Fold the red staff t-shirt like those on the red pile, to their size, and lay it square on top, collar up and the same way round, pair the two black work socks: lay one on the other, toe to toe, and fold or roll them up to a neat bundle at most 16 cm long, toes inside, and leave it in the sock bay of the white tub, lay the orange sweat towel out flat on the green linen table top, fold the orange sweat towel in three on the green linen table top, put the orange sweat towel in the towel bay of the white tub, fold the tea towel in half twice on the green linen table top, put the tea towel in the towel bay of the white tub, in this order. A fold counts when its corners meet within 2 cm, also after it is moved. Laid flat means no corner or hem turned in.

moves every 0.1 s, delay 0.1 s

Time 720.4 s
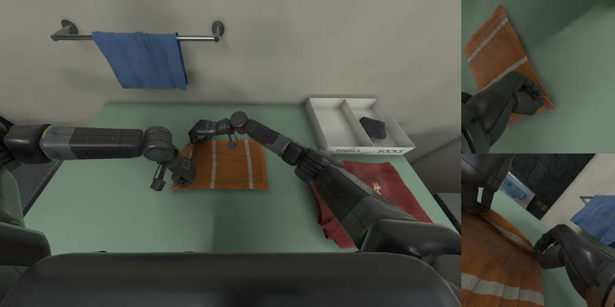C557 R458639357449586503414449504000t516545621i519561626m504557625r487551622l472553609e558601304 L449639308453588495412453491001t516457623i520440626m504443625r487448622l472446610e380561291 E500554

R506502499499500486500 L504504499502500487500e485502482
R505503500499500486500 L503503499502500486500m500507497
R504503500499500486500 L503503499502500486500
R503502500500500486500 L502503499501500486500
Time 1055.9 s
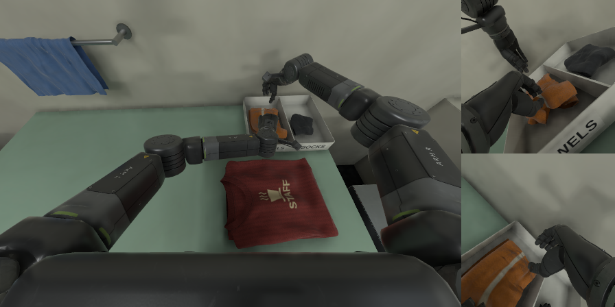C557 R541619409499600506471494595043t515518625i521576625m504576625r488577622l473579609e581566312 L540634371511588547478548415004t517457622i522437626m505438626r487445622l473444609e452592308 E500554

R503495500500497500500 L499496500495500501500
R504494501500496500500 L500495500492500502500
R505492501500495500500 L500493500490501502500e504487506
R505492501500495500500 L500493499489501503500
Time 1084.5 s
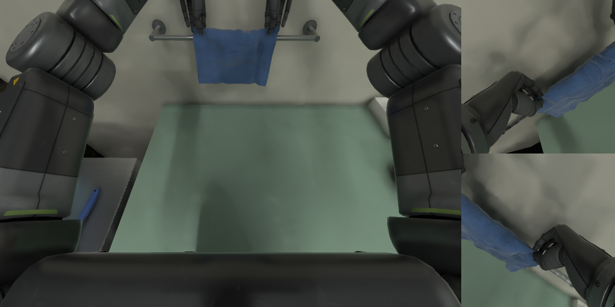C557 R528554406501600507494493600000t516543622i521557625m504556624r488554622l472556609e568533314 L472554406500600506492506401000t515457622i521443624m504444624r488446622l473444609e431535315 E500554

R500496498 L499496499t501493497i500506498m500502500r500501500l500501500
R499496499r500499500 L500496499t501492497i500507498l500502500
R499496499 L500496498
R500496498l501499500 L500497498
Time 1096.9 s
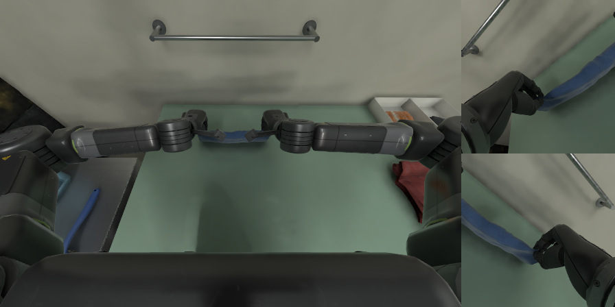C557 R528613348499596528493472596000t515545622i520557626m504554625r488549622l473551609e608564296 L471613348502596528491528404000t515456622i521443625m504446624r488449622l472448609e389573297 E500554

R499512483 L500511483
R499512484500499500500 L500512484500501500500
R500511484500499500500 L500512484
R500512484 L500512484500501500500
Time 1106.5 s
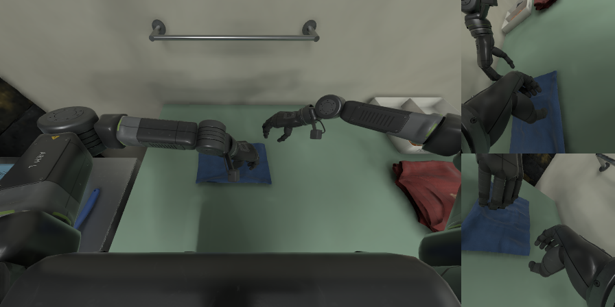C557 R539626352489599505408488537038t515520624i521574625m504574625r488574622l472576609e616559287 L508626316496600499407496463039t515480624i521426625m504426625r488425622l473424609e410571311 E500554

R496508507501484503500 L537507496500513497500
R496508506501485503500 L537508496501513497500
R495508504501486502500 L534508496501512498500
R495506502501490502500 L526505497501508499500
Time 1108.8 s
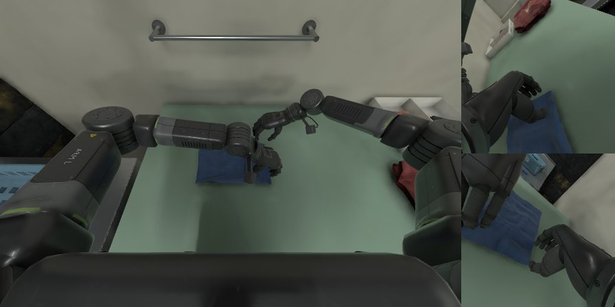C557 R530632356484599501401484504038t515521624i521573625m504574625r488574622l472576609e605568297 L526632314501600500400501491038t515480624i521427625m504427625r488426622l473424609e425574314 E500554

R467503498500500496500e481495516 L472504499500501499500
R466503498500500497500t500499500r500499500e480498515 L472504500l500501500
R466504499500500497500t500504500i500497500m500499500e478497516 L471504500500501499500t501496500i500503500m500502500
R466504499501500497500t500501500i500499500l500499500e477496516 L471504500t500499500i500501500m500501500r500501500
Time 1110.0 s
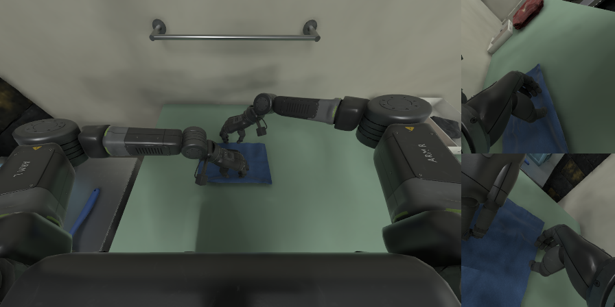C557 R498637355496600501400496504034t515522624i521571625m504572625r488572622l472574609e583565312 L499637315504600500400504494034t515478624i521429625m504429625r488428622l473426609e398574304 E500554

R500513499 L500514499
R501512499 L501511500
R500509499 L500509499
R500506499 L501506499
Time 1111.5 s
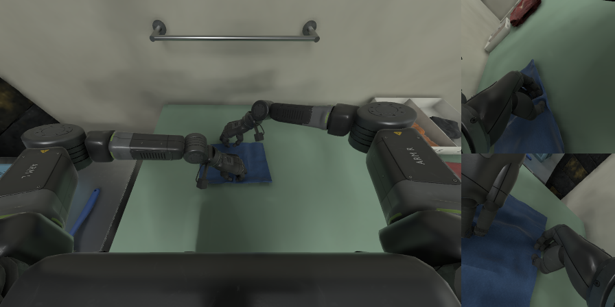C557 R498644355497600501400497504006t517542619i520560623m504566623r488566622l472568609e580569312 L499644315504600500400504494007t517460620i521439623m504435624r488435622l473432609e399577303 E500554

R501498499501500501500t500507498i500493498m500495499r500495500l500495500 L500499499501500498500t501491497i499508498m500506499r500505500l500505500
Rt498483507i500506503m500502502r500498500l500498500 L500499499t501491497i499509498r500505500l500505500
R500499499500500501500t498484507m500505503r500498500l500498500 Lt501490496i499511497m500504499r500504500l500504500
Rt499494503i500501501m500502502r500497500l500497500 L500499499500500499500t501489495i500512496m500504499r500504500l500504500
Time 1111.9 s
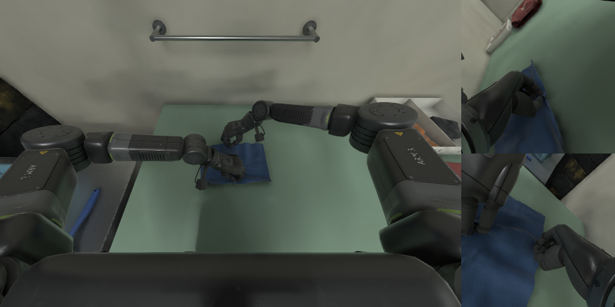C557 R498643355496600501400496504000t517546619i521558624m504560623r488561622l473563609e581569312 L499644315506600501400506494000t517454619i521441623m504442623r488440622l473438609e398577302 E500554

R500500500500500501500t499498501i500499500r500498500l500498500 Lt501488495i500513496m500505500
R501500499500500501500t499501501i500495500m500495500r500497500l500497500 L499500499500500498500t501487495r500503499l500503500
R501500499500500502500m500495500 L499500499500500498500t501487494m500504499
R501500499m500495500 L499500499500500498500t502485493i499515495m500505498r500503500l500503500
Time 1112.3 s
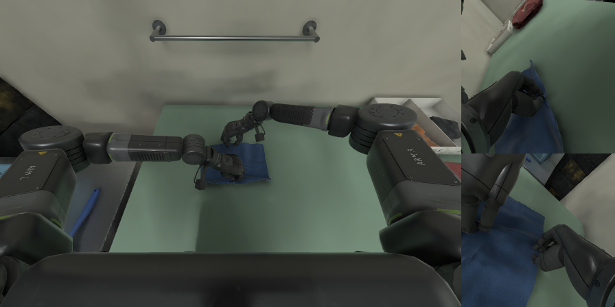C557 R498643355495600501400495504009t516537624i521560625m504562625r488559622l472561609e581570312 L499644315507600501400508494000t517454620i521442624m504444624r488444622l473442609e397577302 E500554

Rt500506498i500496499m500498499r500496500l500496500 Li499515495
Rt501516494i500491497m500496498r500495500l500495500 Lt501487494i499514495r500502500
Rt502519492i500490496m500496498 Lt501488495i499513495m501504499r500502500l500501500
Rt502516494i499492497 Lt501486494i499514495m501504499
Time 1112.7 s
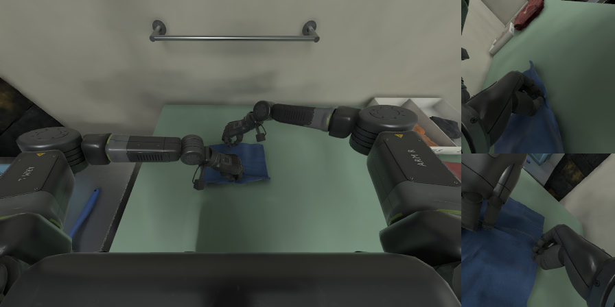C557 R498643355494600501400494504000t515543622i521554624m504557624r488554622l472556609e582571311 L499644315509600501401509494000t517454620i521442625m504446623r488446622l473445609e396578301 E500554

Rt503518491i499489495m500496498 Lt501484492i499515494m501505498l500501500
Rt504518491i499487495 Lt501483492i498516494l500501500
Rt501494504i500497501m500498502r500494500l500495500 Lm500506498r500501500
Rt501494504
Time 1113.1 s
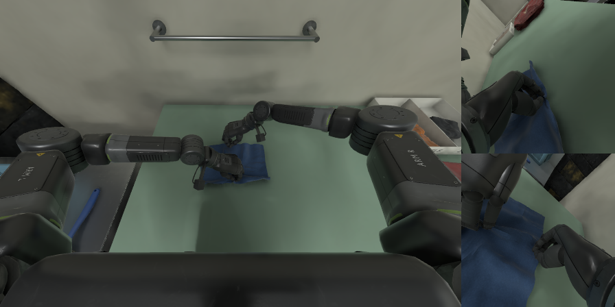C557 R498643355493600501400493504000t514549620i522554625m504555623r488552622l472554609e582571311 L499644315509600501401509494000t517454620i522442625m505446624r488448622l473446609e396578301 E500554

Rt501497503i499495500m500497501 Lt502482491i499517493l499501500
Rt501502501i500494499m500495500 Lm500506497r500501500l499502500
Rt501503500i500493498m500494500
Ri499495499m500496500l500499500 Li500518493
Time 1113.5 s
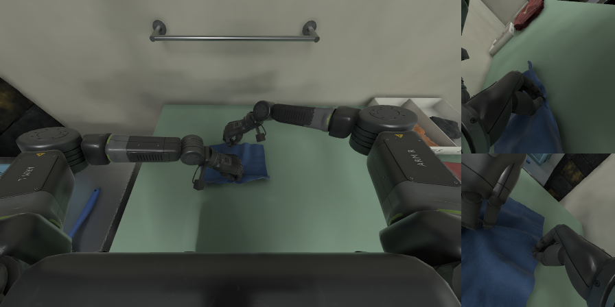C557 R498643355493600501400493504000t514544624i522553626m504552626r488547622l472550609e582571311 L499644315509600501401509494000t516454621i520442626m504447624r488449622l472447609e396578301 E500554

Rt502512495i498489496m501496497
Rt503524490i497484494m501494496
Rt505530485i497480491m501492495 Lt503481491
Lr500501500
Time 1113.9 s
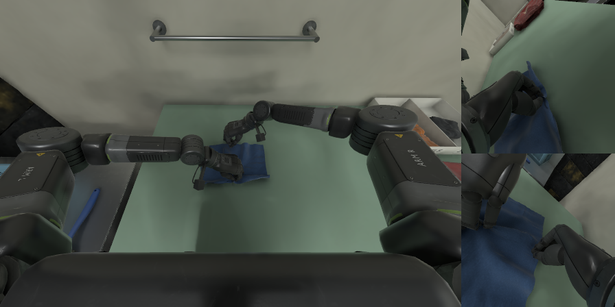C557 R498643355493600501400493504000t513545624i520551626m504550625r488546622l472549609e582571311 L499644315509600501401510494000t515454621i519442626m503447624r488449622l472448609e396578301 E500554

hold
hold
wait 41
R500497499
R500495499
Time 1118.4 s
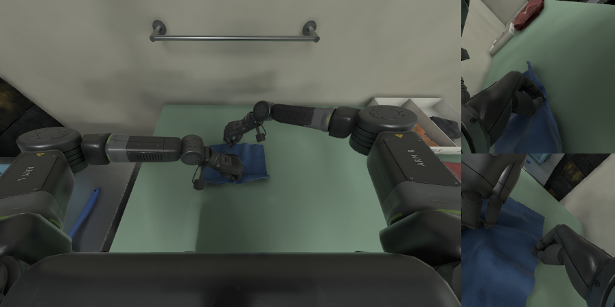C557 R498643355493600501400493504000t513548624i522550626m504550625r488546622l472549609e582571311 L499643315510600501401510494000t515453621i519442626m503446624r488450622l472448609e396578301 E500554

R500494499e501494501
R500494499t505526487i497482492r500501500
R500493499t504518492i497488495m501496497r500503500l500503500
R499492499t503505498i499497499m500499499r500504500l500504500
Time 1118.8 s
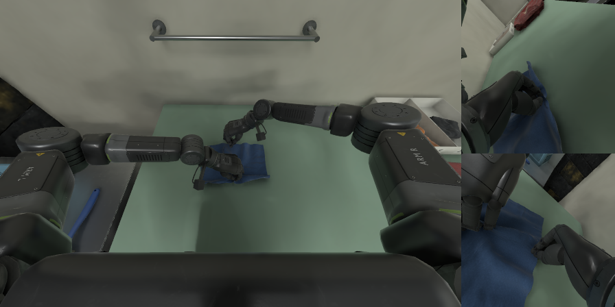C557 R498642355493600501400493504000t513548623i522550626m504550625r488547622l472549609e582569312 L499643315510600501401510494000t515453621i519442626m503446624r488450622l472448609e396577301 E500554

R499491499t502490501i500505500m500506500r500510500l500509500
R499491498t502495501i501501500m500501500r500504500l500504500
R499493497t502491500i500506500m500506500r500507500l500506500
R499494498t502498500i500501499m500501500r500501500l500501500
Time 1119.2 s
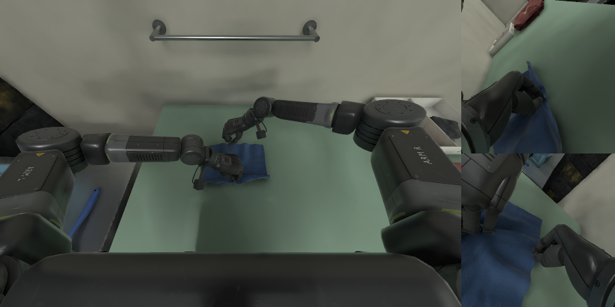C557 R497639355493600501400493504000t513541624i521551626m504554626r488554622l472556609e583567312 L499643315510600501401510494000t515453621i519442626m503446624r488450622l472448609e396577301 E500554

R500496498t502494500i500509500m500506500r500505500l500506500
R500497498t501499500i500507501m500501500r500501500l500501500
R500498498t500494500i500510500m500505500r500505500l500506500
R499497498t500499500i500503499m500501500r500501500l500501500
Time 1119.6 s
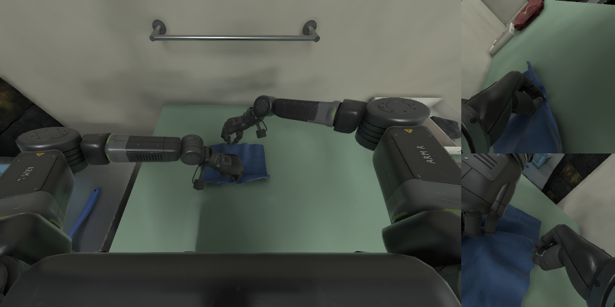C557 R497637354493600501400493504006t515536624i521556626m504558626r488558622l472560609e583566312 L499643315510600501401510494000t515453621i519442626m503446624r488450622l472448609e396577301 E500554

R499497498t500494500i500506499m500506500r500506500l500506500
Rt500498500i500502500m500501500r500502500l500502500
R500498498t500493500i500507500m500506500r500506500l501507500
R500498498t500498500i500502500m500502500r500502500l501502500
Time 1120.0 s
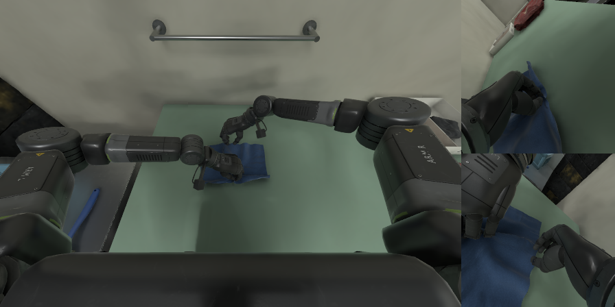C557 R497637354494600501400493504016t515532624i521562625m504562625r488563622l472565609e583566312 L499643315510600501401510494000t515453621i519442626m503446624r488450622l472448609e396577301 E500554

R500498498t500493500i500507500m500507500r500507500l500506500
Rt500489500i500510500m500511500r500510500l500510500
R500499499
Rr500506500
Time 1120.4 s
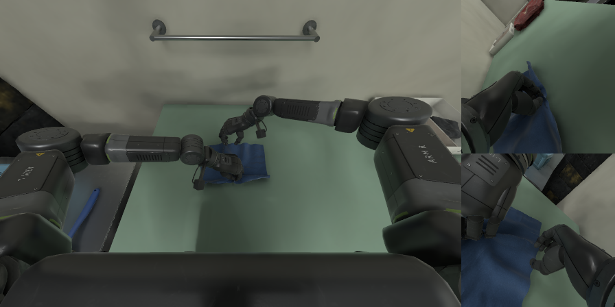C557 R497637354493600501400493504026t515526624i521568626m504568626r488568622l472570609e583565312 L499643315510600501401510494000t515453621i519442626m503446624r488450622l472448609e396577301 E500554

Rr500502500
hold
hold
Ri500501500r500501500l500501500
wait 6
R499503498500500498500t501503500i500498500m500499500r500498500l500498500
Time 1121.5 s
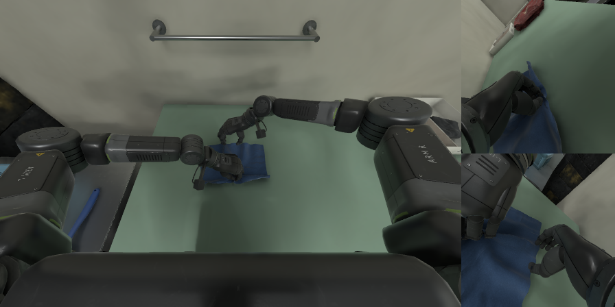C557 R497637353493600501400493504043t515518624i521576625m504576626r488577622l473578609e583565312 L499643315510600501401510494000t515453621i519442626m503446624r488450622l472448609e396577301 E500554

R498507498500500496500t501507499i500496499m500498499
R498509498t500502500i500499500m500499500
R499509499t500499500
R500509499
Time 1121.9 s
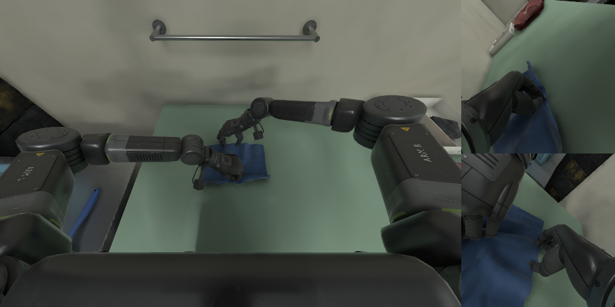C557 R496639353497600501400497504037t515522624i521574625m504574625r488575622l473577609e581565312 L499643315510600501401510494000t515453621i519442626m503446624r488450622l472448609e396577301 E500554

R500507499
R500506499e497501501
R501505499
R501503499
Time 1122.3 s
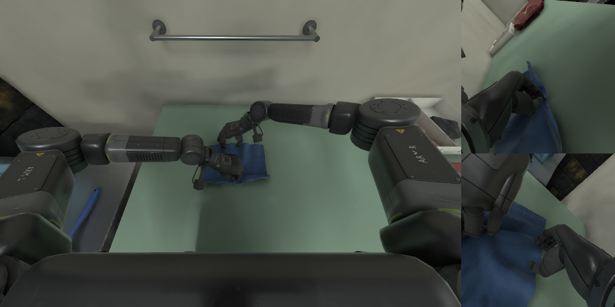C557 R496643353497600501400497504040t515520624i521574625m504575625r488575622l473577609e581567312 L499643315509600501401510494000t515453621i519442626m503446624r488450622l472448609e396577301 E500554

R500502499
hold
Rt500502500i500498500m500497500r500498500l500498500
Rt500507499i500496499m500498499r500494500l500494500
Rt501516497i500492499m500496499
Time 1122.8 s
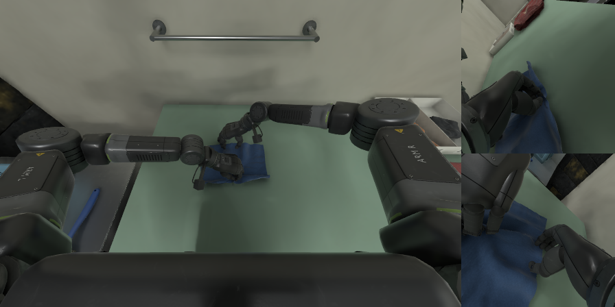C557 R496643353497600501400497504038t515520624i521573625m504573625r488574622l473575609e580567313 L499643315509600501401510494000t515453621i519442626m503446624r488450622l472448609e396578301 E500554

R500501500t502525493i500488497m501493498r500496500l500496500
Rt502525492i500487497m501492498r500497500l500497500
Rt502517494i500489497m500492498r500496500l500496500
R501499500t501509498i500493499m500494500r500495500l500495500 Lm501507497
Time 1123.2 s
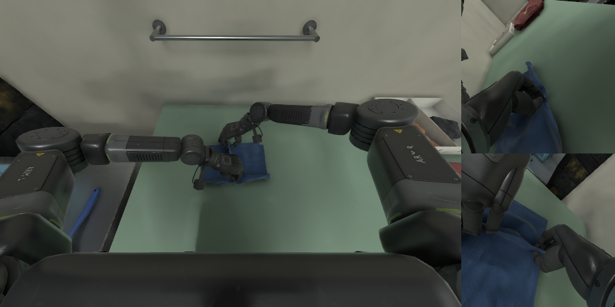C557 R496644353497600501400497504002t517546617i521560623m504565623r488568622l472569609e580568313 L499643315510600501401510494000t515453621i519442626m503446624r488450622l472448609e396577301 E500554

R501499501500500501500t501504500m500496500r500495500l500495500
Ri499493499m500497501r500495500l500495500
Rt500502500m500497500r500495500l500495500
Rt500498501i500496499m500499500r500496500
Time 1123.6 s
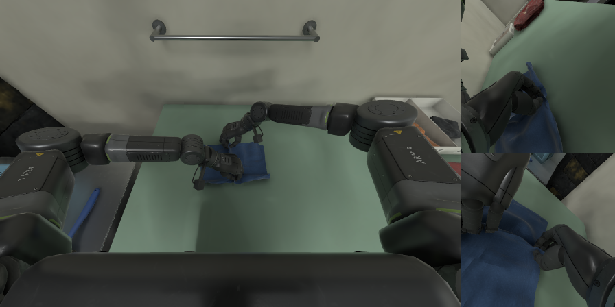C557 R496644354496600501400496504000t516546619i521560624m504560623r488561622l472563609e580568312 L499643315510600501401510494000t515453621i519442626m504446624r488450622l472448609e396578301 E500554

Rt500496503i500497500m500500501r500497500l500497500
Rt499494503i500499500
R500499500t499494502r500498500l500498500
Rt499495502i500501501r500498500l500498500
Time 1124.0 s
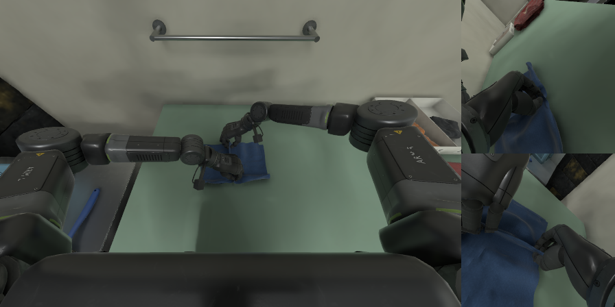C557 R496643354496600501400496504003t516541622i521558624m504559624r488558622l472559609e580568312 L499643315510600501401510494000t515453621i519442626m504446624r488450622l472448609e396577301 E500554

hold
Rt500496501i500501501m500501501
Rm500500501r500499500l500499500
Rt500496501i500501500m500501501r500500499l500501500
Rt500494501i500504500m500503500r500504500l500505500
R500500498t499492501i500506500m500506500r500508500l501507500
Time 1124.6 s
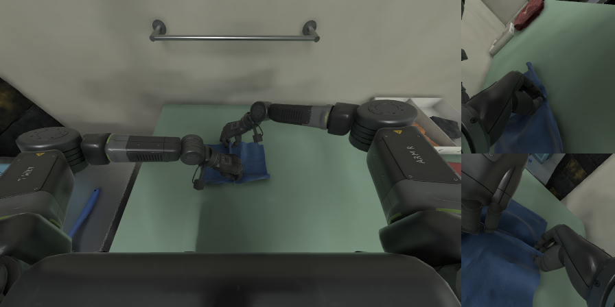C557 R496643354496600501400496504008t516537623i521559625m504559625r488556621l472558609e580568313 L499643315510600501401510494000t515453621i519442626m504446624r488450622l472448609e396578301 E500554

Rt499489501i500508500m500508500r500508500l501509500
Ri500505501m500505501r500508500l500507500
R501501498t500489501i500505501m500505501r500508500l500508500
R501501498500500499500t500489501i500504500m500504500r500507500l500506500
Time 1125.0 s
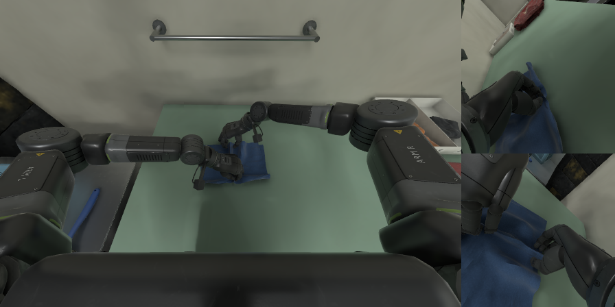C557 R496643354496600501400496504023t515529624i521567625m504567625r488566622l473568610e580568313 L499643315510600501401510494000t515453621i519442626m504446624r488450622l472448609e396578301 E500554

Rt500488501i500504500m500505500r500505500l500505500
R501501497t500489501i500504500m500505500r500503500l500503500
Rt500489500i500504500m500504500r500503500l500504500
Rt500490500m500503500r500503500
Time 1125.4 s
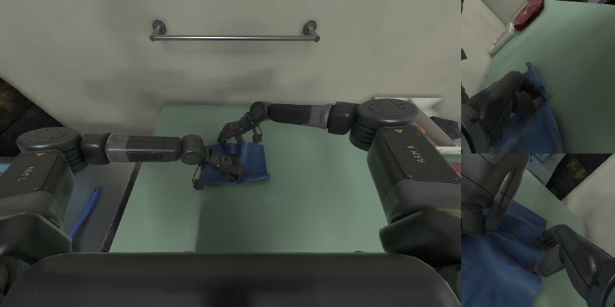C557 R496643353497600501400497504037t515520624i521572626m504573625r488572622l473574610e580567313 L499643315510600501401510494000t515454621i519442626m504446624r488450622l472448609e396578301 E500554

R501501498i500502500
Rt501495501
Rt501499501i500499500r500499500l500499500
Rt501507500i500497500m500499500r500494500l500494500
Rt501513498i500494499m500497499
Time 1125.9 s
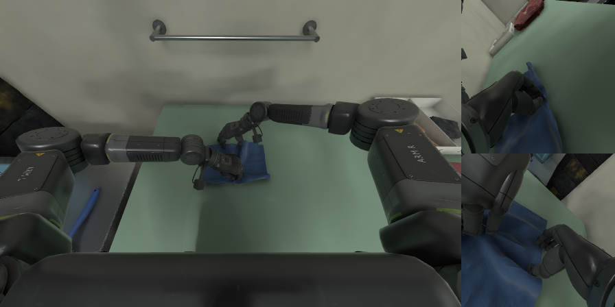C557 R496643353497600501400497504045t515514624i521574625m504575625r488575622l473577610e580567313 L499643315510600501401510494000t515454621i519442626m504446624r488450622l472448609e396578301 E500554

Rt501516498i500494499
Rt500510499m500497500r500497500l500497500 Li501518493
Rt500503500r500497500l500497500
Rt500499500m500497500r500496500l500496500 Ll500501500
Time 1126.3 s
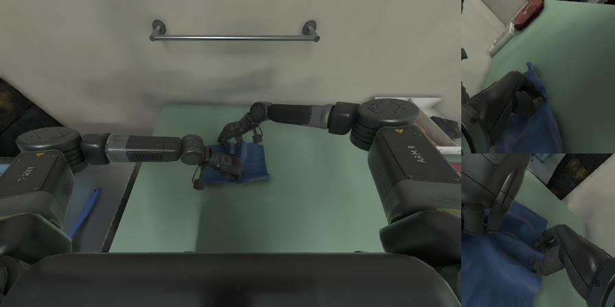C557 R496643353497600501400497504027t516528623i521568625m504572624r488569622l473570610e580567313 L499643315509600501401510494000t516454621i520442626m504446624r488450622l472448609e396577301 E500554

Rt500498500m500498500 Lt502481490
Rt500498501r500498500l500498500
Rt500497501i500500501
R500499499r500499500
R500497499r500499500l500499500
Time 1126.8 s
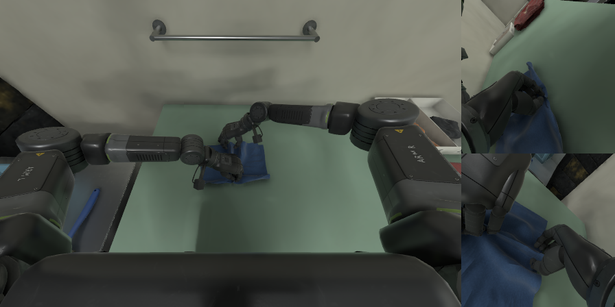C557 R496643353497600501400497504027t515527623i521567625m504569625r488564622l473566610e580567313 L499643315510600501401510494000t518454621i523442626m504448624r488450622l472449609e396577301 E500554

R500493499
R501488499t500497501i500502500m500501501r500503500l500502500
R501486499t500497501i500504500m500502501r500507500l500507500
R504488499t500497500i500504500m500503500r500508500l500509500
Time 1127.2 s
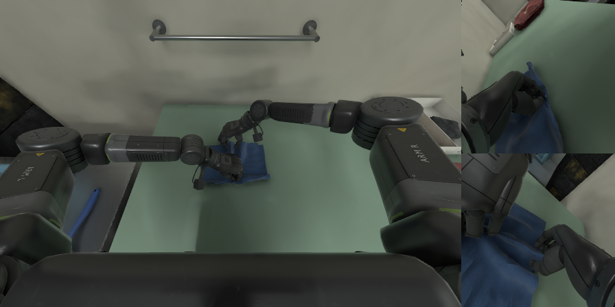C557 R496641353497600501400497504031t515524624i521568625m504570625r488565622l472567610e581566312 L499643315510600501401510494000t518454621i523442626m504448624r488450622l472449609e396577301 E500554

R507492499t500501500i500501500m499500500r500504500l500504500
R514493499m500499500
R519493499t500504500i500496500m500496500r500497500l500497500
R524492499t500506499m500499499l500497500
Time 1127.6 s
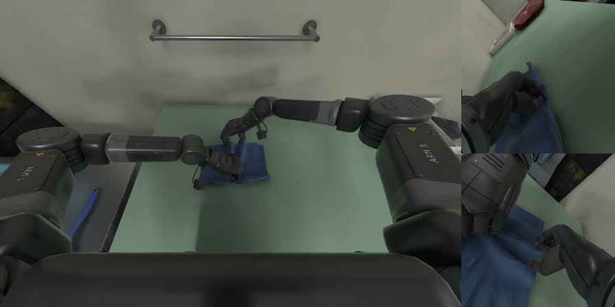C557 R500638353497600501400497504032t515524624i521570625m504570625r488571622l472573610e584564312 L499643315510600501401510494000t518454621i523442626m504448624r488450622l472449609e396577301 E500554

R525494499t500501500i500499500m500499500e518495492
R526497499t500501500i500498500m500498500r500495500l500495500
R525500499500500501500t500507499i500495499r500494500l500495500
R525503500t500502500i500496500m500498500r500497500l500497499
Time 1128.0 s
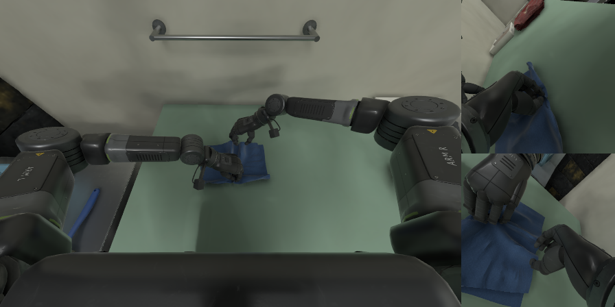C557 R509636353497600501400497504026t515527624i521567625m504568625r488566622l472568610e590563309 L499643315510600501401510494000t518454621i523442626m504448624r488450622l472449609e396577301 E500554

R524505500500500502500t500503500i500495500m500495500r500495500l500495499
R522506500t500502500i500496500l500496500
R519506500t500503500i500495500m500495500r500496500l500496500
R514505500t500503500m500495500
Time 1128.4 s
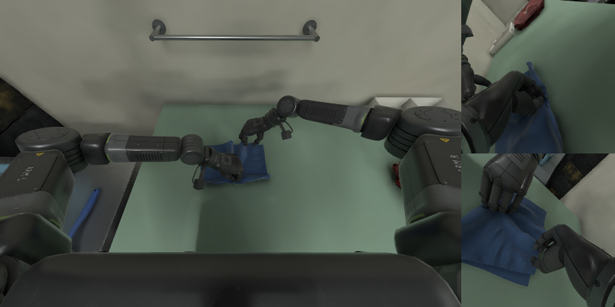C557 R518638353495600501400495504015t515531624i521561625m504563625r488560622l472562609e597566304 L499643315509600501401509494000t518454621i523442626m504448624r488450622l472449609e396577301 E500554

R509504500t500503500
R503505499500500501500t500503499i500497499m500499499
R501508499t499499500i501500500m500499500e499502500
R500508499t500501500i500499500e498502501
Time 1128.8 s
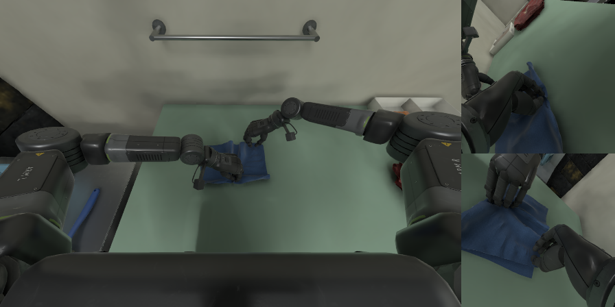C557 R521640353494600501400494504008t516535624i521557625m504559625r488559622l472561609e599568303 L499643315509600501401509494000t518454621i523442626m504448624r488450622l472449609e396577301 E500554

R500506499t500508498i500496499m500498500
R499504499t501515495i499492497m500496498
R499503499t500499501i500502500m500501500
Rm500502501
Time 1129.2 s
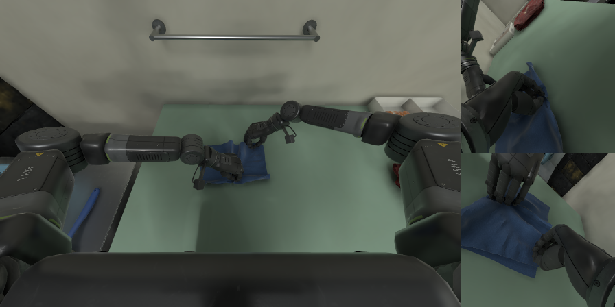C557 R521643353494600501400494504000t516542622i521553624m504557624r488559622l472561609e598568303 L499643315509600501401509494000t518454621i523442626m504448624r488450622l472449609e396577301 E500554

hold
R502500499t499494502i500502501
R504500498t499494502
R506500498t500493502m500502501
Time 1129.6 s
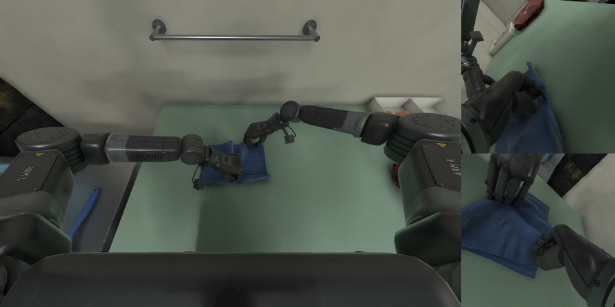C557 R521643353494600501400494504004t515539623i521558625m504558625r488559622l472561609e598569303 L499643315509600501401510494000t518454621i523442626m504448624r488450622l472449609e396577301 E500554

R507501497t500493502
R508501497
R508501497t500493501
R508501497
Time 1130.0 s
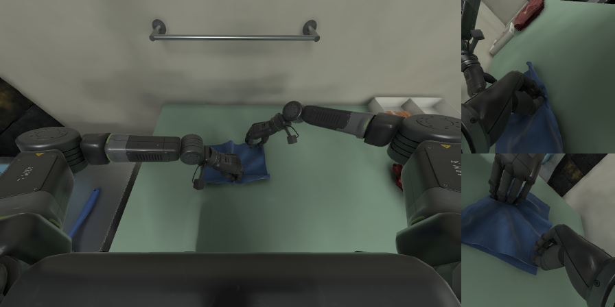C557 R523643353493600501400493504007t515537624i521558625m504559625r488559622l472561609e600569302 L499643315510600501401510494000t518454621i523442626m504448624r488450622l472449609e396577301 E500554

R508501497t500493501
R508501497
R507501497
R505501498
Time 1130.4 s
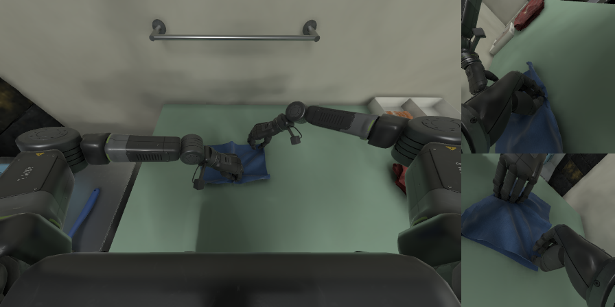C557 R526643352493600501400493504009t515535624i521558625m504559626r488559622l472561609e601569301 L499643315510600501401510494000t518454621i523442626m504448624r488450622l472449609e396577301 E500554

R504501498
Rt500495502m500499500
hold
hold
hold
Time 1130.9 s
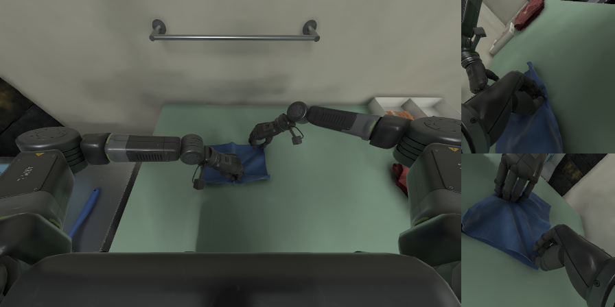C557 R527643352493600501400493504008t515535625i521558625m504558626r488559622l472561609e602569300 L499643315509600501401510494000t518454621i523442626m504448624r488450622l472449609e396577301 E500554

R502499498
R501495498t500493501i500501500m500501500r500501500l500501500
R500489498
R497485499i500502500m500502500r500502500l500502500
R496487500t500502499i500501500r500501500
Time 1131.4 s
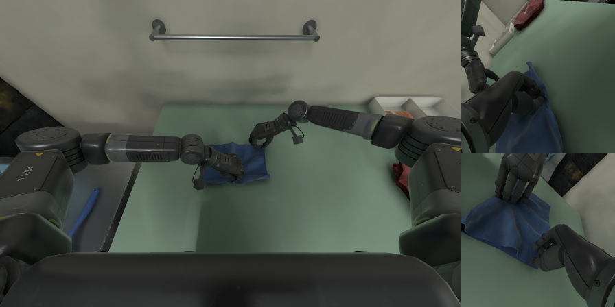C557 R527641352494600501400494504015t515529626i521559625m504559626r488560622l472562609e603568300 L499643315509600501401509494000t518454621i523443626m504448624r488450622l472449609e396577301 E500554

R494491499i500502500m500502500r500502500l500502500
R491493499i500502500m500502500r500502500l500502500
R487492499i500502500m500502500r500502500
R483492500t500498500i500503500m500504500r500503500l500503500e491492508
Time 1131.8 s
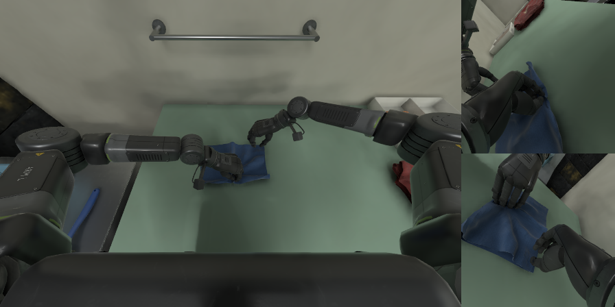C557 R525637352494600501400494504015t515531625i521561625m504561626r488562622l472564609e602566300 L499643315509600501401509494000t518454621i523442626m504448624r488450622l472449609e396577301 E500554

R480492499i500502500m500502500r500502500l500502500
R478494499t500496500i500504500m500504500r500504500l500504500
R477495499t500499500i500501500m500501500r500501500l500501500
R476497500501500499500t500495500i500505500m500505500r500505500l500505500
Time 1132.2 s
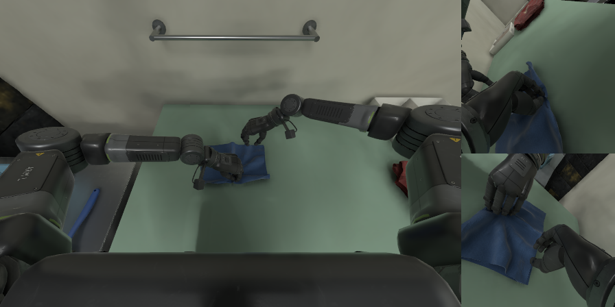C557 R518635352494600501400494504020t515529625i521564625m504564626r488565622l472567609e598564303 L499643315509600501401509494000t518454621i523442626m504448624r488450622l472449609e396577301 E500554

R475499500t500498500i500501500m500501500r500501500l500501500
R472501499500500499500t500494500i500505500m500505500r500505500l500505500
R471503500500500499500t500499500i500501500m500501500r500501500l500501500
R471505500500500498500t500495500i500506500m500505500r500505500l501505500e475498513
